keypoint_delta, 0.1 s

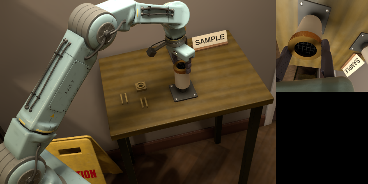R 33 787 898, -1 100 0, -60 0 80, 57. Camera 922, -10 71 69, 99 13 0

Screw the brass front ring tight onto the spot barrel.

R512501504469499495538501505
